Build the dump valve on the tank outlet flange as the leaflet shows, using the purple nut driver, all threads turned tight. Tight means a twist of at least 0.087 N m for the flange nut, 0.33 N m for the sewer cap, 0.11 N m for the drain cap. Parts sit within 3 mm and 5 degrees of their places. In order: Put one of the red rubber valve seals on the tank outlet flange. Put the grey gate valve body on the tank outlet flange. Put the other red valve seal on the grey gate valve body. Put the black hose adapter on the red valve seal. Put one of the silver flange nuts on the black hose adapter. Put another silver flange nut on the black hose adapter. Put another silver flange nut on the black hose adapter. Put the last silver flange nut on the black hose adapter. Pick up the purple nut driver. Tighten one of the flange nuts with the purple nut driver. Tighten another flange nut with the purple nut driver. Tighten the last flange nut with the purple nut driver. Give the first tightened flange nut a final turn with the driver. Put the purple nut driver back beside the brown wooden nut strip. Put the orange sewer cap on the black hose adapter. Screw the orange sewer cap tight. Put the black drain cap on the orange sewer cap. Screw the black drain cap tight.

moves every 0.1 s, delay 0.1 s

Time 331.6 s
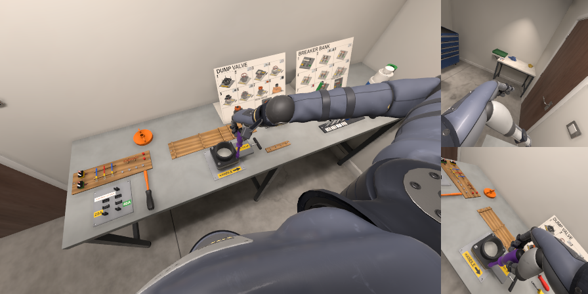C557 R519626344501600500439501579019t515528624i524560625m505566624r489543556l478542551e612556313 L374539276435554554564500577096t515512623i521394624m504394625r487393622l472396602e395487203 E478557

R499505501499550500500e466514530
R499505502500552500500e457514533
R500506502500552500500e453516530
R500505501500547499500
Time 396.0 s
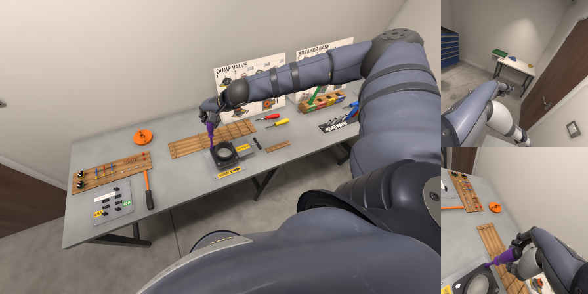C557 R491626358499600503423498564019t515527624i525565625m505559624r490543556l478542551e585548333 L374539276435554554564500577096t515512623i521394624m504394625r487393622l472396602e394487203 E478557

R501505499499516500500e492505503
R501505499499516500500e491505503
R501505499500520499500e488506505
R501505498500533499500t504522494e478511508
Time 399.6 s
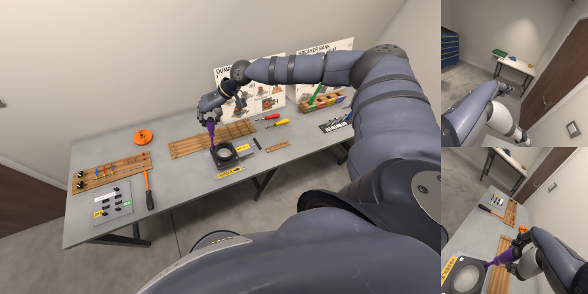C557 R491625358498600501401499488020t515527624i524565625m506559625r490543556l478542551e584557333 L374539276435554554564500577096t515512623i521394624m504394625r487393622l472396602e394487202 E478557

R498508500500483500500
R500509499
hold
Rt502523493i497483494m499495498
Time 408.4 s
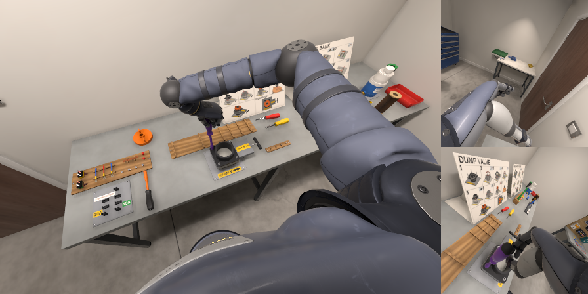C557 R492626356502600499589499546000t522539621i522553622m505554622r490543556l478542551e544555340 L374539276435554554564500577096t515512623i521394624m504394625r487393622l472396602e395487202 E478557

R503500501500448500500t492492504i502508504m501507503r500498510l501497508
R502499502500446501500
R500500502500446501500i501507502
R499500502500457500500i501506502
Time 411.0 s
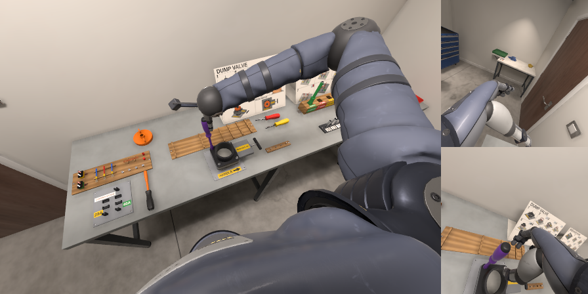C557 R492621357501600501502499600053t515512625i524581625m507581625r490541566l479539559e567545339 L374539276435554554564500577096t515512623i521394624m504394625r487393622l472396602e394487202 E478557

R484486502499519501500e470494503
R482496503499515500500
R489506502499509500500
R497514501
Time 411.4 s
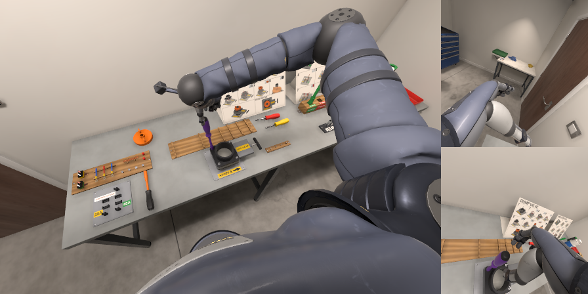C557 R486615358500600500527500596055t515512625i524581625m507582625r490541566l479539559e557542340 L374539276435554554564500577096t515512623i521394624m504394625r487393622l472396602e395487202 E478557

R503519500
R503520500
R502519499
R500516499
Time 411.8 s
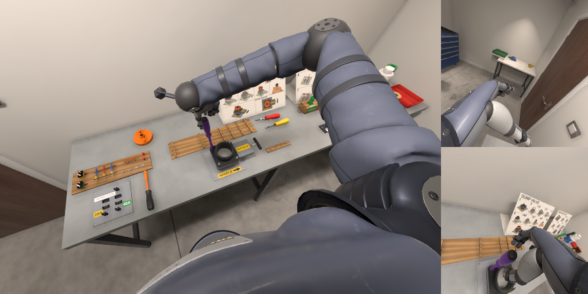C557 R486622358500600499529501596055t515512625i524581625m507582625r490541566l479539559e554547340 L374538276435554554564500577096t515512623i521394624m504394625r487393622l472396602e394487202 E478557

R500510500
hold
hold
hold
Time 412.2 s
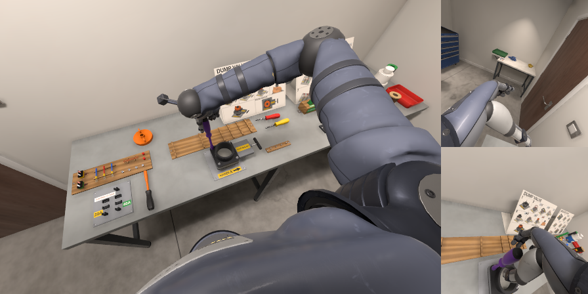C557 R486626358500600500529500596055t515512625i524581625m507582625r490541566l479539559e554549340 L374539276435554554564500577096t515512623i521394624m504394625r487393622l472396602e395487202 E478557

hold
hold
Rt500505500i500495500m500495500
hold
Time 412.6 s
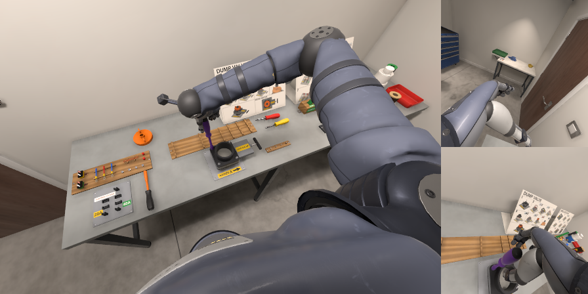C557 R486626358500600500529500596054t515512625i524581625m507582625r490541566l479539559e554549340 L374539276435554554564500577096t515512623i521394624m504394625r487393622l472396602e394487202 E478557

Rt500505500i500495500m500495500
Rt500504500i500495500m500495500
Rt500504500i500495500m500495500
Rt500504500i500496500m500495500
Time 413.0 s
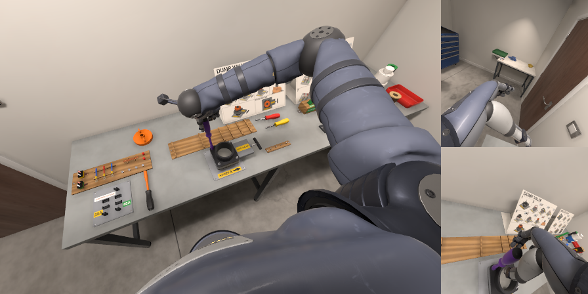C557 R486626358500600500529500596041t515518625i524574625m506574625r490541566l479539559e554549341 L374539276435554554564500577096t515512623i521394624m504394625r487393622l472396602e394487202 E478557

Rt500505500i500496500m500495500
Rt500505500i500496500m500495500
Rt500505500i500496500m500495500
Rt500505500i500496500m500495500
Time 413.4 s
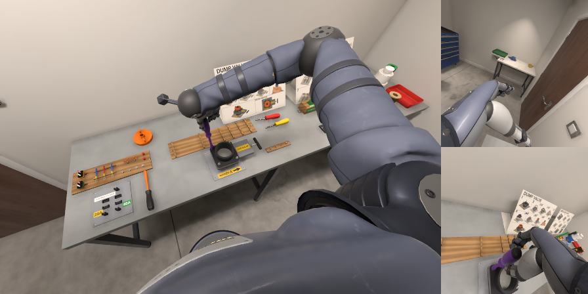C557 R486626358500600500529500596029t515524625i524568625m506568625r490541566l479539559e554549340 L374539276435554554564500577096t515512623i521394624m504394625r487393622l472396602e395487202 E478557

Rt500505500i500496500m500495500
Rt500501500i500496501m500500499
Rt500505499i500499500m500498499
Rt501512497i499497499m500495498r500500499l500501499
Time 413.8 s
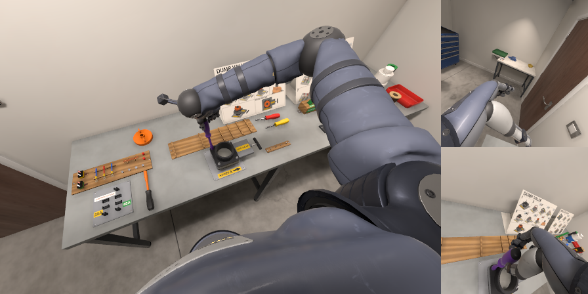C557 R486626358500600500529500596025t515525625i524565626m507566625r490541566l479539559e554549341 L374539276435554554564500577096t515512623i521394624m504394625r487393622l472396602e394487202 E478557

Rt501517495i499494497m499492497r500500497l501500497
Rt501513496i499494498m499493498l501500497
Rt501512497r500500497l501501497
Rr500500497l501501497
hold
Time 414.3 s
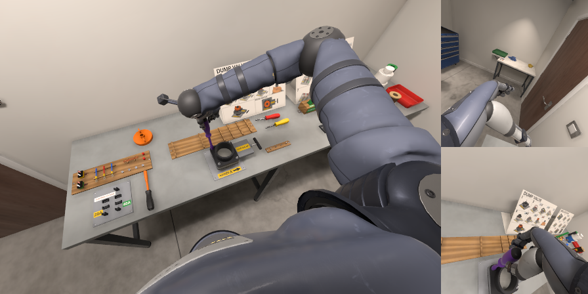C557 R486626358500600500529500596023t515527624i524565625m506565625r490541563l479539556e554549340 L374539276435554554564500577096t515512623i521394624m504394625r487393622l472396602e394487202 E478557

Rr500501497l500500498
hold
R503500499r500501497l500500498
R508500497
R513501496
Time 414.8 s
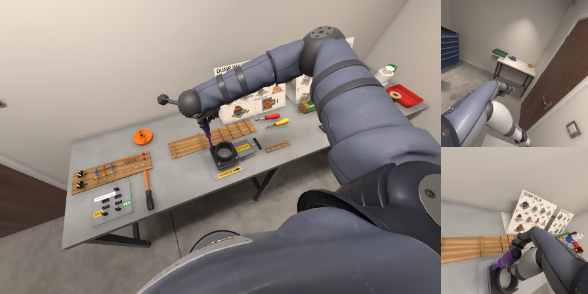C557 R486626358500600500529500596023t515527624i524565625m506565625r490541558l479540553e554549340 L374539276435554554564500577096t515512623i521394624m504394625r487393622l472396602e395487202 E478557

R514501495r500501498l500501499e510498499
R511501496e506497499
Rt501514496i499494498r500501499
Rt501512497l500501500
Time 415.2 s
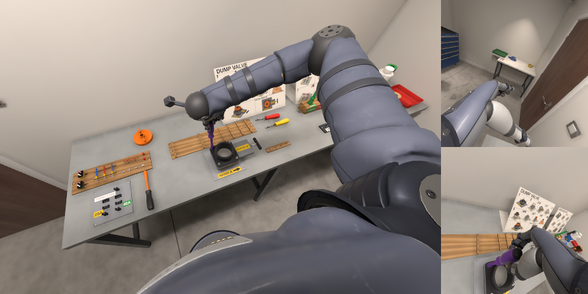C557 R491626357500600500529500596023t515527624i524565625m506565625r490542556l479541551e559549340 L374539276435554554564500577096t515512623i521394624m504394625r487393622l472396602e394487202 E478557

Rt501514496
Rt501512497
Rt501513497
Rt501515496i499493498m500493497
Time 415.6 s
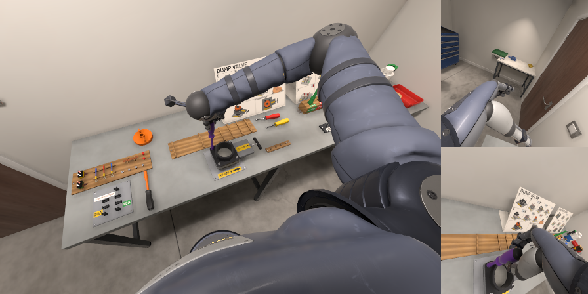C557 R491626356500600500529500596022t515527624i524565625m506565625r490543556l478542551e559548340 L374538276435554554564500577096t515512623i521394624m504394625r487393622l472396602e395487202 E478557

Rt501516495i499492498m500492497
Rt501517495
Rt501516496
Rt501519495i498491498m500491497
Rt501521493i498490497m500490496
Rt501522493i498489497m500489496
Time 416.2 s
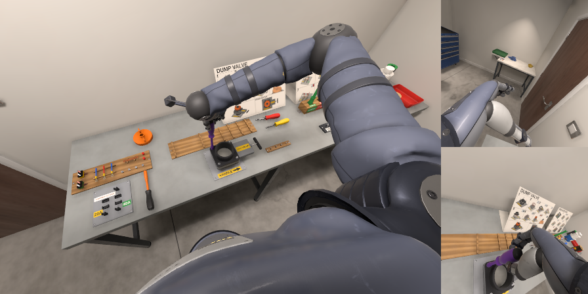C557 R491626356500600500529500596022t515528624i524565625m506565625r490543556l478542551e559548340 L374538276435554554564500577096t515512623i521394624m504394625r487393622l472396602e395487202 E478557

hold
Rt501520494i498490497m500490496
Rt502522493i498489497m500489496
Rt502526491i498487496m500487495
Rt502527490i498486496m500486494
R501501500500504500500
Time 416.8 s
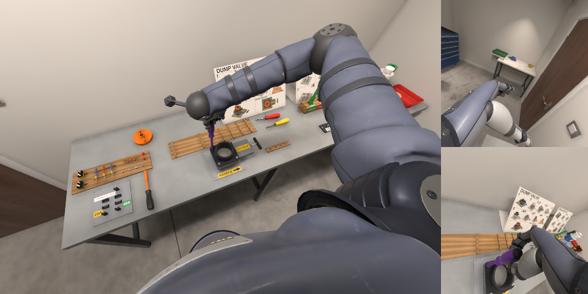C557 R491626356500600500529500596022t515528624i524565625m506565625r490543556l478542551e559548340 L374538276435554554564500577096t515512623i521394624m504394625r487393622l472396602e395487202 E478557

R501502499501511500500t503527490m499486494
R501502499500517500500
R500502499500519500500
R500502500500515500500
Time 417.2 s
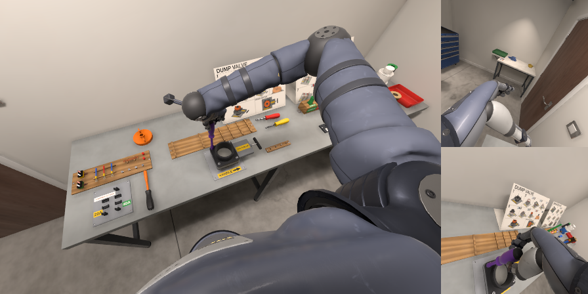C557 R492626356500600501542500591021t513528624i524565625m506565625r490543556l478542551e556550341 L374538276435554554564500577096t515512623i521394624m504394625r487393622l472396602e394487202 E478557

hold
R501502500499503500500t508527491
hold
Rt510527490
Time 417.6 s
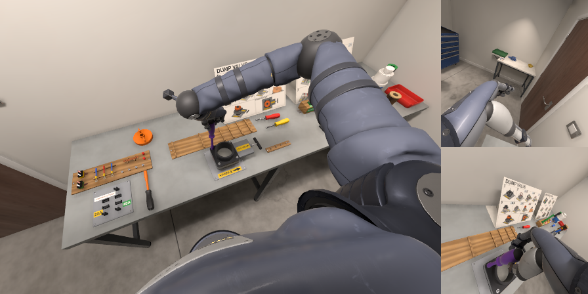C557 R492626356499600501554500584021t510528624i524563625m506565625r490543556l478542551e554551341 L374538276435554554564500577096t515512623i521394624m504394625r487393622l472396602e395487202 E478557

R500502500500504500500
R500502500500510500500
R500502500500511499500
R501502499499507499500t510527491i498488496
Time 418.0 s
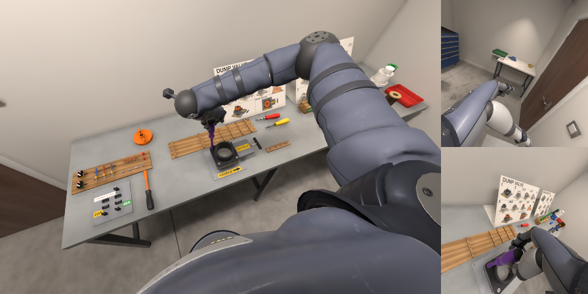C557 R491626356499600501559500580021t511528624i524564625m506565625r490543556l478542551e552552341 L374538276435554554564500577096t515512623i521394624m504394625r487393622l472396602e394487202 E478557

hold
hold
R501502500t511527491i497488496
R500500500500498500500e500497500
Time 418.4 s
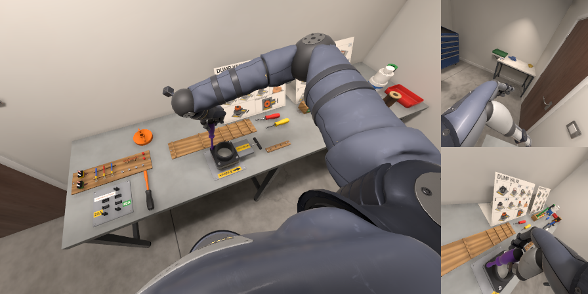C557 R492626356500600501564500577021t512528624i525563625m506565625r490543556l478542551e551553341 L374538276435554554564500577096t515512623i521394624m504394625r487393622l472396602e395487202 E478557

R500498500500494500500e502493500
R501496500500491500500
R501493501500490500500
R501490500500492500500t507526491m499488495
